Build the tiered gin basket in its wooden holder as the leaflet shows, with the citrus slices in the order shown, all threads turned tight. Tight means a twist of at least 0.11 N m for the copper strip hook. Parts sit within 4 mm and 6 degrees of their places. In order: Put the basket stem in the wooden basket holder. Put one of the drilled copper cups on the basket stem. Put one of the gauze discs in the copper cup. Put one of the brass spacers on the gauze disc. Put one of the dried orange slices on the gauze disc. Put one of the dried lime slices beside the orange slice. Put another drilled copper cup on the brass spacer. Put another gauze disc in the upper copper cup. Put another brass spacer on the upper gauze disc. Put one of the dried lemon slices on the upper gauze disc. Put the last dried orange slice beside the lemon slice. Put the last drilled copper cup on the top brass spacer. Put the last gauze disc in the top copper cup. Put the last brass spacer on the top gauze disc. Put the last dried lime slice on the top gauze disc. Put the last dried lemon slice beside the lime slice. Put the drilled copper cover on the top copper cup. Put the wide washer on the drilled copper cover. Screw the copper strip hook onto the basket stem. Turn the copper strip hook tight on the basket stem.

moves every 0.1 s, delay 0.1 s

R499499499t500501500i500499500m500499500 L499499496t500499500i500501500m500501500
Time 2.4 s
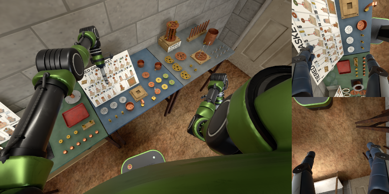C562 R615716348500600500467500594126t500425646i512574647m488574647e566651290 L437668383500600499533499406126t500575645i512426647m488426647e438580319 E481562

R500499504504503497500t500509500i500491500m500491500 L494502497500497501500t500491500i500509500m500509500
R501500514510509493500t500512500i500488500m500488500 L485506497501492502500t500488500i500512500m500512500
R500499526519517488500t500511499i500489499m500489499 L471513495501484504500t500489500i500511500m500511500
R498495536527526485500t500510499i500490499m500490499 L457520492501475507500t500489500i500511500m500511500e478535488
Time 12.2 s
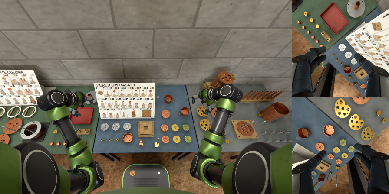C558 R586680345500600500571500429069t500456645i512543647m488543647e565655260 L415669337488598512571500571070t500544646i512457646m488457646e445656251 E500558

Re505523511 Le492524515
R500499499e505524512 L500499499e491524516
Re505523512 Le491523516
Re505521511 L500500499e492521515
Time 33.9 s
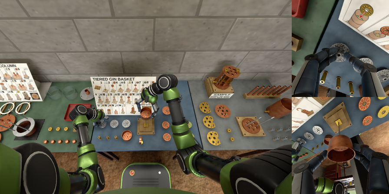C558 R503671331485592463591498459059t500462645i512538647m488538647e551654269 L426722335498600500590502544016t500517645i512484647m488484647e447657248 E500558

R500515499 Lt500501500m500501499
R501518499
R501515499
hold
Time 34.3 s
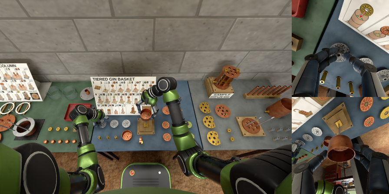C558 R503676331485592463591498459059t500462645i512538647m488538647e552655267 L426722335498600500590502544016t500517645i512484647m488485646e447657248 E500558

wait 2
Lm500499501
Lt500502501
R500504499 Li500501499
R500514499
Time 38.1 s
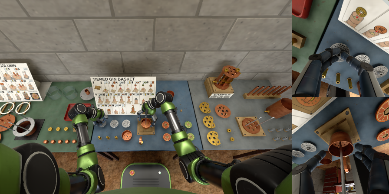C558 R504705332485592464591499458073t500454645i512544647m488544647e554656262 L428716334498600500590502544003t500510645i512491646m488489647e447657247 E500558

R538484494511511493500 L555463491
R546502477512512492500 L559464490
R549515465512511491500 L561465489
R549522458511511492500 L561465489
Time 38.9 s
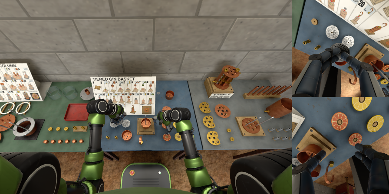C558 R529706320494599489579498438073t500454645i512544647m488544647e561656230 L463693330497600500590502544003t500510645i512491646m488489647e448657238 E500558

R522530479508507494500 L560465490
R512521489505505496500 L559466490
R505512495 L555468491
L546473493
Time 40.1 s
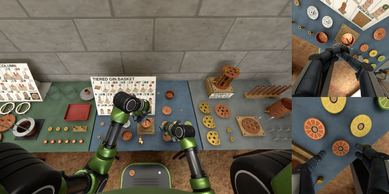C558 R538717312501600499572499431072t500454645i512544647m488544647e563652215 L497674325498600499590502544003t500510645i512491646m488489647e449657249 E500558

Rt500505500 L516502514499501500500
Ri500498500m500498500 L518502516
R500500499t500506500i500496500m500496500 L515501514
Rt500502500i500499500m500499500 L511501509500500500500
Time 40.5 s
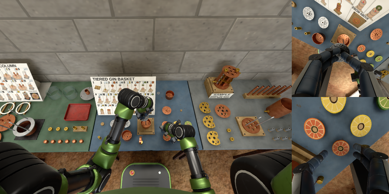C558 R538717312501600499572499431063t500460645i512540647m488540647e563652215 L502675329498600498590503543003t500510645i512491646m488489647e452657253 E500558

Rt500499500i500499500m500499500 L505503504
Rt500498500 L502505501
L500508500
L500510499
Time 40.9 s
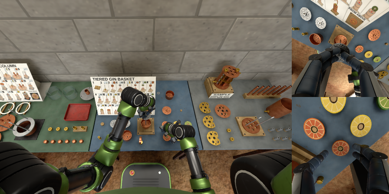C558 R538717311501600499572499431060t500461645i512538647m488538647e563652215 L504676331498600498590503543003t500510645i512491646m488489647e453657256 E500558

L500515499
L500519499
L500516499
hold
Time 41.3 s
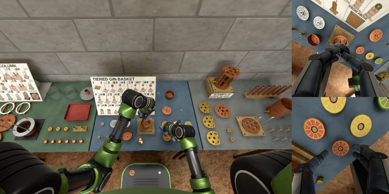C558 R538717311501600499572499431060t500461645i512538647m488538647e563652215 L504681331498600498590503543003t500510645i512491646m488489647e452657254 E500558

hold
hold
hold
L499511499
L499523499500500501500
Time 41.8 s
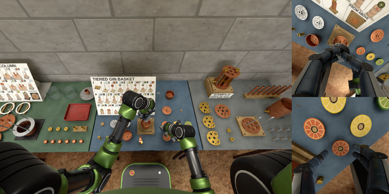C558 R538717312501600499572499431060t500461645i512538647m488538647e563652215 L504683331498600498590503543003t500510645i512491646m488489647e452657253 E500558

L499535498
L500540498
L500540498
L500535499
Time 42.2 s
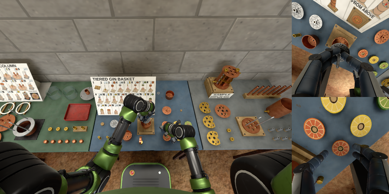C558 R538717311501600499572499431060t500461645i512538647m488538647e563652215 L504692331497600498590504543003t500510645i512491646m488489647e451657251 E500558

L500523499501499500500
L500512499
Lt500496499i500502499m500506498
L500501499500500500500
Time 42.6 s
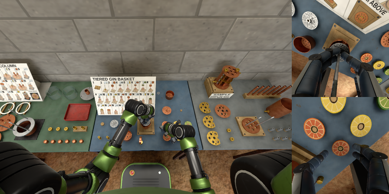C558 R538717311501600499572499431060t500461645i512538647m488538647e563652215 L504701331497600498590504544003t500510645i512491646m488489647e450657249 E500558

hold
hold
L499498499t500498499i500501500m500502499
Lt500500499i500500501m500499500
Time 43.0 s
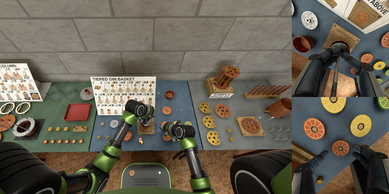C558 R538717311501600499572499431060t500461645i512538647m488538647e563652215 L504702331497600498590504544003t500510645i512491646m488490647e450657249 E500558

Lt500502500i500498500m500498500
L500497498t500503500i500497500m500498500
L500492492t500504500i500496499m500497499
L499487484t500506500i500493500m500494500
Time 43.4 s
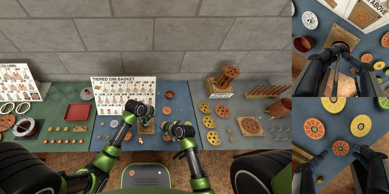C558 R538717311501600499572499431060t500461645i512538647m488538647e563652215 L504701331497600498590504544007t500512645i512490647m488487647e450657249 E500558

L490489470m500495500
L478496461m500497500
L460503464t500502500
L445507474500500501500
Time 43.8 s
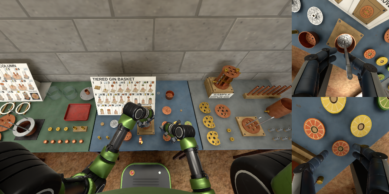C558 R538717311501600499572499431060t500461645i512538647m488538647e562652215 L501698324497600498590504544018t500518645i512483647m488483647e446657243 E500558

L435510484
L431511489
L430512492
L430512493
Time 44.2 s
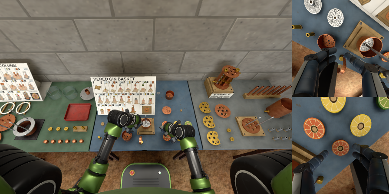C558 R539717312501600499572499431060t500461645i512538647m488538647e563652215 L482701317497600498590504544019t500519645i512483647m488482647e443656229 E500558

L430512493
L429511493
L429513492
L430514492
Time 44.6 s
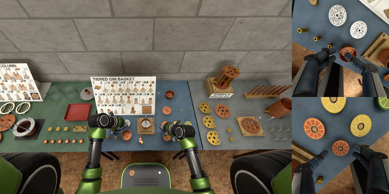C558 R538717312501600499572499431060t500461645i512538647m488538647e563652215 L459705315497600498590504544019t500519645i512483647m488482647e449655223 E500558

L432517491499501502500
L437519490
L447519489
L460517491
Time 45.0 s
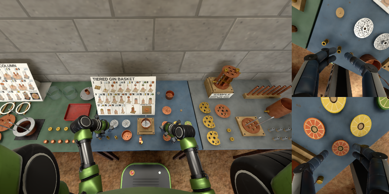C558 R538717312501600499572499431060t500461645i512538647m488538647e563652215 L437710312496600498590504543019t500519645i512483647m488482647e456655226 E500558

L475511494
L488505496500500501500
hold
L499500499
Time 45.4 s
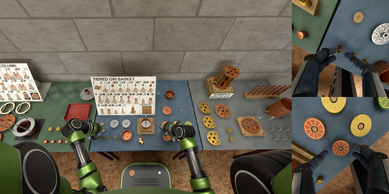C558 R539717312501600499572499431060t500461645i512538647m488538647e563652215 L427714310496600498590505543019t500519645i512483647m488482647e458656230 E500558

hold
L500500500
hold
hold
L500500500
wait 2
L500504500t500499500i500501500m500501500
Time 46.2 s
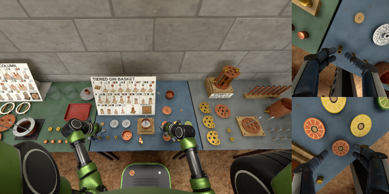C558 R538717312501600499572499431060t500461645i512538647m488538647e563652215 L427715310495600498590505543019t500519645i512483647m488482647e458656230 E500558

L500509500t500496499i500504499m500503499
L500512500t500499500i500501500m500501500
L501513500500499500500t500497499i500503499m500503499
L501512500t500499500i500501500m500501500
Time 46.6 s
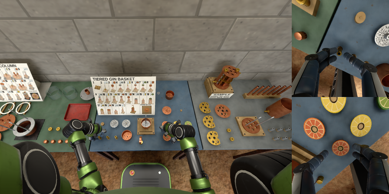C558 R538717312501600499572499431060t500461645i512538647m488538647e563652215 L427717310495600498590505543015t500517645i512485646m488484646e457656230 E500558

L500510500i500502500
Lt500496499i500503499m500503499
L500503499t500500501i500500501m500501501
Lt500499500i500501500m500501500
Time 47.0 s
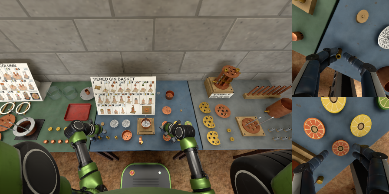C558 R538717312501600499572499431060t500461645i512538647m488538647e563652215 L427721310495600498590505544011t500514644i512487646m488486646e457656230 E500558

Lt500502501i500498501m500499501
Li500499500
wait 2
Lt500496500i500504500m500504500
Lt500495500i500505500m500505500
Lt500495500i500505500m500505500
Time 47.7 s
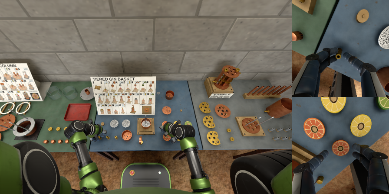C558 R538717312501600499572499431060t500461645i512538647m488538647e563652215 L427721310495600498590505544012t500515645i512486647m488486647e457656230 E500558

Lt500495500i500505500m500506500
Lt500499500i500501500m500501500
Lt500497498i500503498m500503498
Lt500493496i500505497m500505497
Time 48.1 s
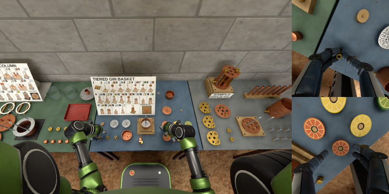C558 R538717312501600499572499431060t500461645i512538647m488538647e563652215 L427721310495600498590505544004t500511646i512490647m488490648e457656230 E500558

Lt500493497
L500498500m500505498
L500488500
L503477500
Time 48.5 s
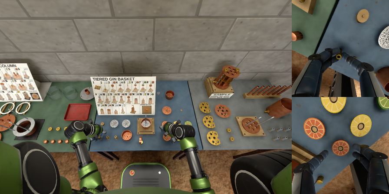C558 R538717312501600499572499431060t500461645i512538647m488538647e563652215 L427721310495600498590505544003t500510645i512491646m488490646e457656230 E500558

L515469503
L530465506
L544465510
L552465512
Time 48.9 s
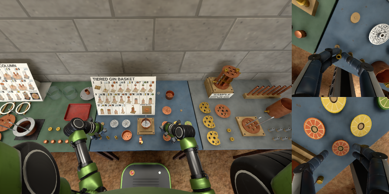C558 R539717312501600499572499431060t500461645i512538647m488538647e563652215 L431712311495600498590505544003t500510645i512491646m488490646e457655228 E500558

L556467513
L558467514
L558467514
L558467514
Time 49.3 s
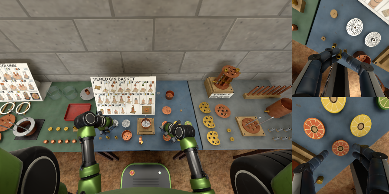C558 R538717312501600499572499431060t500461645i512538647m488538647e563652215 L448701316494600498590506544003t500510645i512491646m488490646e452655226 E500558

L559467514
L559468514
L559467514
L559467514
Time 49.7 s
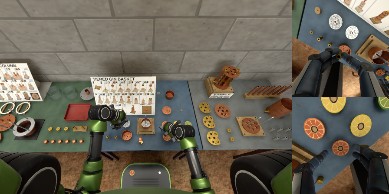C558 R538717312501600499572499431060t500461645i512538647m488538647e563652215 L467691321494600498590506544003t500510645i512491646m488490646e447656231 E500558

L559467513
L558467513500501499500
L556468512
L552470512
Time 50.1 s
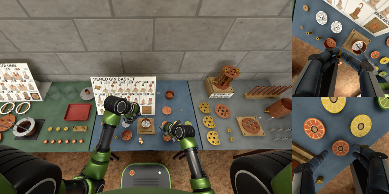C558 R538717312501600499572499431060t500461645i512538647m488538647e563652215 L486680325494600498590506544003t500510645i512491646m488490646e447657244 E500558

L543475510
L533481507
L520488503
hold
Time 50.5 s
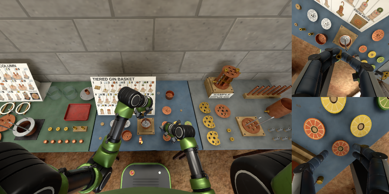C558 R538717311501600499572499431060t500461645i512538647m488538647e562652215 L501672329495600498590506543003t500510645i512491646m488490646e453657255 E500558

hold
L500499499
hold
hold
R500504499t500502500i500499500m500499500 L501502502
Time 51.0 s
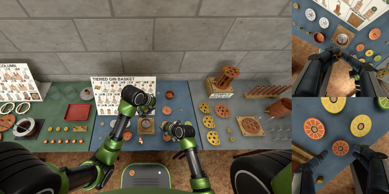C558 R538717311501600499572499431060t500461645i512538647m488538647e563652215 L503671329495600498590505543003t500510645i512491646m488490646e454657257 E500558

R499508499t500505499i500496499m500496499 L502504504
R499512498501501499500t500501500i500499500m500499500 L502505505500500501500
R499513498t500505500i500496500m500496500 L501504504
R499512498t500500501i500499500m500499500 L501505502
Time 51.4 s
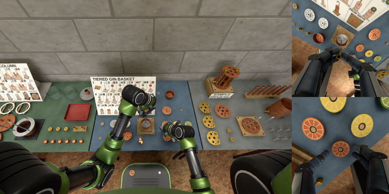C558 R538719312501600499572499430055t500464645i512536646m488536646e563652215 L504672331495600498590506543003t500510645i512491646m488490646e454656258 E500558

R499509499 L500506500
L500508499
Rt500499500 L499510499
L499515499
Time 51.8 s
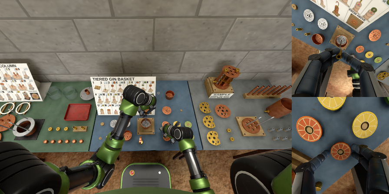C558 R538723311501600499571499430054t500464646i512535646m488535646e563652215 L504674331494600498590506543003t500510645i512491646m488490646e454657258 E500558

R500500499 L500519499
L500516498
hold
hold
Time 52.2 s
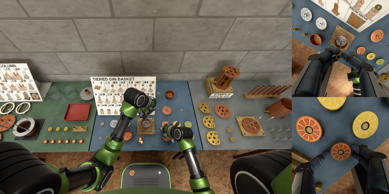C558 R538723311501600500571499430054t500463646i512535646m488535646e563652215 L504679331494600497590506543003t500510645i512491646m488490646e453657256 E500558

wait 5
L499499498
hold
hold
hold
L500509499
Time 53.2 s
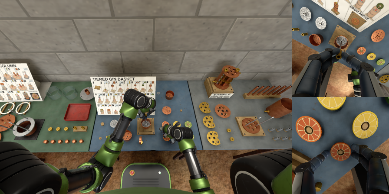C558 R538723311501600500571499430054t500463646i512535646m488535646e563652215 L504680331494600498590506543003t500510645i512491646m488490646e453657255 E500558

L500519499
L500529499
L500534498499500500500
L499537498
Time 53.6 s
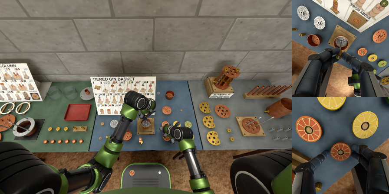C558 R538723311501600500571499430054t500463646i512535646m488535646e563652215 L504685331494600497590506543003t500510645i512491646m488490646e452657254 E500558

L499538499
L499535499
L500530499
L500519499
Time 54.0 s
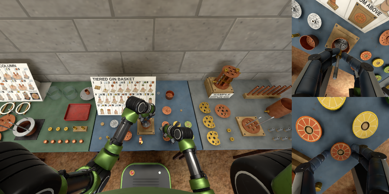C558 R538723311501600500571499430054t500463646i512535646m488535646e563652215 L504697331494600496590507543003t500510645i512491646m488490646e451657251 E500558

hold
hold
hold
L499500499500500499500
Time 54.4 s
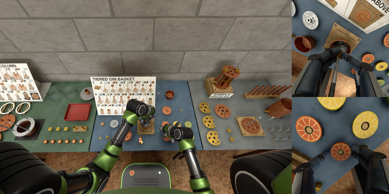C558 R538723311501600500571499430054t500463646i512535646m488535646e563652215 L504702331494600497590507543003t500510645i512491646m488490646e450657250 E500558

hold
hold
hold
Rt500505500i500495500m500495500 Lt500498499i500502499m500503499
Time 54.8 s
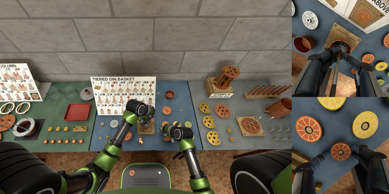C558 R538723311501600500571499430054t500463646i512535646m488535646e563652215 L504702331495600496590506543003t500510645i512491646m488490646e450657250 E500558

Lt500499500i500501500m500501500
Rt500505500i500495500m500495500 Lt500501500i500499500m500498500
Rt500505500i500495500m500495500 Lt500503500i500497500m500497500
Rt500502500i500499500m500499500 Lt500504500i500496500m500496500
Rt500505499i500497500m500497500 Lt500506500i500493500m500494500
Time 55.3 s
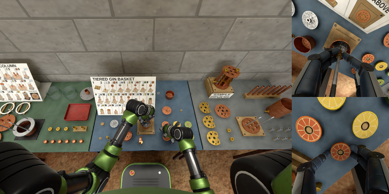C558 R538723311501600500571499430046t500468646i512531647m488531647e563652215 L504702331495600496590506543006t500512645i512489646m488488647e450657250 E500558

Rt500507498i500495499m500495499 L500499499t500505500i500495500
hold
Rt500507499i500494499m500494499
Rt500507499
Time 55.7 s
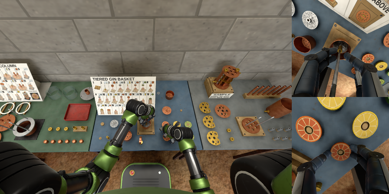C558 R538723311501600500571499430044t500469645i512531647m488531647e563652215 L504702331495600496590506543018t500518645i512483646m488483647e450657250 E500558

R500493499 L500495496
R499482499 L500488491501499500500
R497468497500498500500 L497486480501498500500
R493454492500495500500 L491490465501496499500
R487444489500492500500 L477497458501494499500
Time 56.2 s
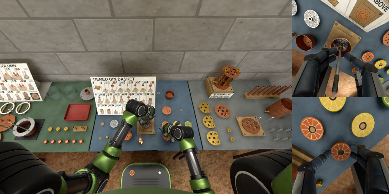C558 R538719311501600500572499430044t500469645i512531647m488531647e563652214 L504699329495600497590506544019t500518645i512483646m488482647e449657248 E500558

R482439488499490500500 L461502461501493499500
R475439493499489500500 L448507470501493499500
R469443503499488500500 L441512479501493499500
R462449515499488500500 L443519485501493499500
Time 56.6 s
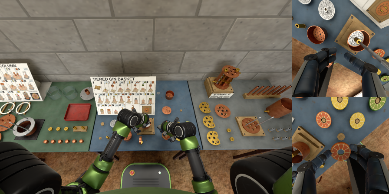C558 R533700308501600500578499438044t500469645i512531647m488531647e566652214 L494699317497600498587504550019t500518645i512483646m488482647e441657234 E500558

R457455525499488501500 L449528489501494499500
R455461531499488501500 L459533493501494499500
R456465534500488501500 L470532496501495500500
R460470530500490500500 L481524497501497500500
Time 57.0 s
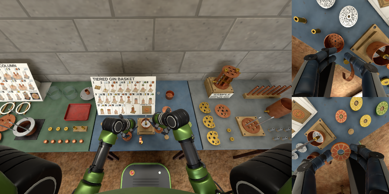C558 R520685315501600499586499449044t500469645i512531647m488531647e565656230 L477707313499600499583502556019t500518645i512483646m488482647e441654220 E500558

R468476524500492500500
R478483516 L496506498
R488490509500497501500
hold
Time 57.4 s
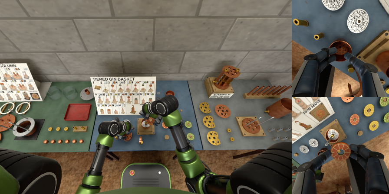C558 R509676323502600499591498458044t500469645i512531647m488531647e558658246 L472713312499600499581501558019t500518645i512483646m488482647e443653217 E500558

R499498500
hold
hold
R497500504 Lt500509500i500491500m500492500
